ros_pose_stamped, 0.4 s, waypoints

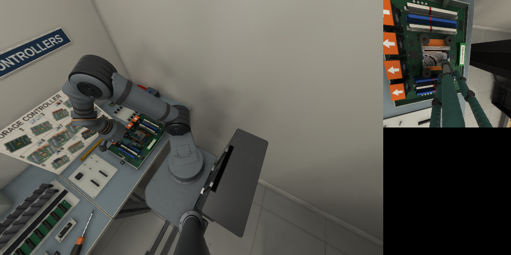R 405 1 65, -21 -22 -95, -67 -68 30, 39. Base. Camera -27 110 751, 25 -44 -86, -87 -49 0
pose: {position: {x: 0.4045, y: 0.0011, z: 0.0652}, orientation: {x: 0.915, y: -0.373, z: -0.058, w: 0.141}}
gripper: {position: 0.0395}
base: {forward: 0.0000, left: 0.0000, turn_left: 0.000}

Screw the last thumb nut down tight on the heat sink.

pose: {position: {x: 0.4014, y: -0.0031, z: 0.0661}, orientation: {x: 0.924, y: -0.381, z: 0.001, w: 0.007}}
base: {forward: 0.0000, left: -0.0002, turn_left: 0.000}
